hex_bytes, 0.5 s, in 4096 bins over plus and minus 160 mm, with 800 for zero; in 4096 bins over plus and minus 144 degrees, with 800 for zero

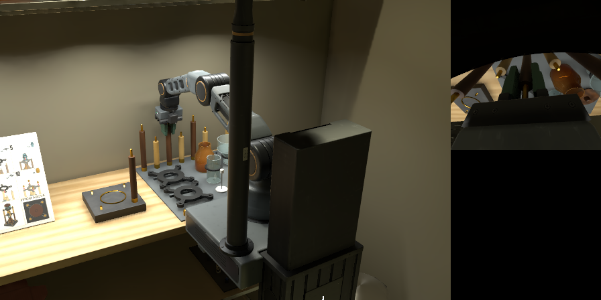R -217 722 1783, -9 98 15, 86 0 52, 22. Base. Camera 880, 1 41 91, 100 -2 0

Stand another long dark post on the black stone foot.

841801688800800800FDA800800800
